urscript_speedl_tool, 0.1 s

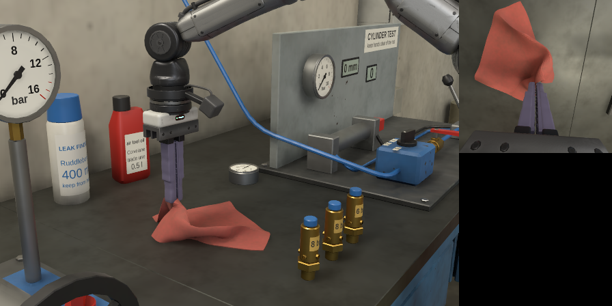R -90 295 775, 0 100 0, -67 0 -75, 2. Camera 361, 0 28 96, 100 0 0

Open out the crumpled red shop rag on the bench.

speedl(in_tool([0.000, 0.000, 0.000, 0.00, 0.00, 0.00]), a=5)
rq_move(255)
